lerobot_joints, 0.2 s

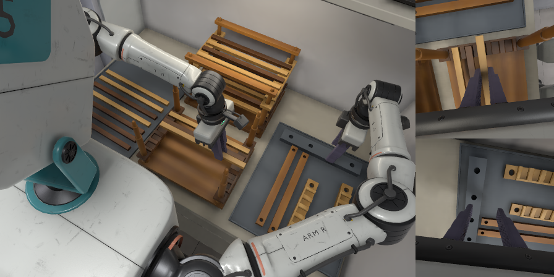R joints 101 44 -115 57 -74 80 -79, 579 -410 97, 0 0 -100, -100 1 0, 53. L joints 99 1 -100 89 -80 68 -4, 396 -118 107, 0 -20 -98, -100 1 0, 15. Torso joints 340. Base. Camera 23 -248 846, 46 22 -86, 48 -88 4
{"right_j1.pos": 101.0, "right_j2.pos": 43.8, "right_j3.pos": -114.7, "right_j4.pos": 57.1, "right_j5.pos": -74.1, "right_j6.pos": 80.4, "right_j7.pos": -79.3, "right_grip.pos": 41, "left_j1.pos": 98.8, "left_j2.pos": 1.4, "left_j3.pos": -100.3, "left_j4.pos": 89.2, "left_j5.pos": -80.2, "left_j6.pos": 68.5, "left_j7.pos": -4.3, "left_grip.pos": 12, "t1.pos": 340.1, "forward.pos": 0.0, "left.pos": 0.0, "turn_left.pos": 0.0}

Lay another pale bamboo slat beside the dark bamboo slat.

{"right_j1.pos": 101.0, "right_j2.pos": 43.8, "right_j3.pos": -114.7, "right_j4.pos": 57.1, "right_j5.pos": -74.1, "right_j6.pos": 80.3, "right_j7.pos": -79.3, "right_grip.pos": 41, "left_j1.pos": 97.9, "left_j2.pos": 1.1, "left_j3.pos": -101.0, "left_j4.pos": 89.4, "left_j5.pos": -81.2, "left_j6.pos": 67.4, "left_j7.pos": -3.7, "left_grip.pos": 0, "t1.pos": 340.2, "forward.pos": 0.0, "left.pos": 0.1, "turn_left.pos": 0.0}
